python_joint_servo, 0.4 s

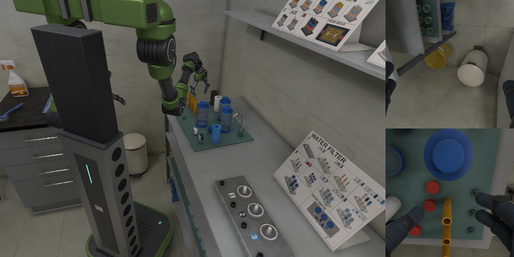R joints -8 22 100 -29 -93 -141, 615 -199 220, -1 0 -100, -77 64 1, 61, tips 0 -40 145, 12 39 147, -12 39 146. L joints 6 -32 144 -23 -109 -63, 301 256 156, 41 -17 -90, -51 78 -37, 126, tips 0 75 145, 12 -74 147, -12 -74 147. Torso joints 748. Base. Camera -696 -703 883, 77 32 -56, 40 -91 4
right.servo_j([-0.140, 0.382, 1.744, -0.498, -1.616, -2.468])
right.gripper.move(0.061)
right.move_thumb(0.000, -0.040, 0.145)
right.move_index(0.012, 0.039, 0.147)
right.move_middle(-0.012, 0.039, 0.146)
left.servo_j([0.106, -0.558, 2.508, -0.401, -1.897, -1.108])
left.gripper.move(0.126)
left.move_thumb(0.000, 0.075, 0.145)
left.move_index(0.012, -0.074, 0.147)
left.move_middle(-0.012, -0.074, 0.147)
torso.move(0.748)
base.move(0.000, 0.000, 0.000)

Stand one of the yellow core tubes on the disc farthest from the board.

right.servo_j([-0.203, 0.478, 1.444, -0.461, -1.389, -2.431])
right.gripper.move(0.062)
left.servo_j([0.106, -0.560, 2.509, -0.400, -1.896, -1.108])
